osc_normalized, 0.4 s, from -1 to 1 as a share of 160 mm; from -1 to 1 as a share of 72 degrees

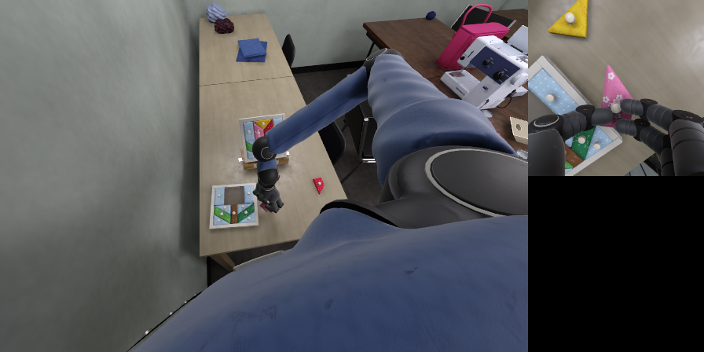R 441 -245 63, -1 0 -100, -93 -38 1, 6, tips 0 -16 158, 15 15 160, -15 10 159. Base. Head -30 58. Camera 117 -42 928, 46 -26 -85, -50 -87 0

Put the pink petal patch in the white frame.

[0.432, 0.452, 0.002, -0.002, -0.001, 0.315, 0.96, 0.000, 0.000, 0.000, 0.000, 0.000, 0.000, 0.000, 0.000, 0.000, 0.000, 0.000, 0.000, 0.000, 0.000]
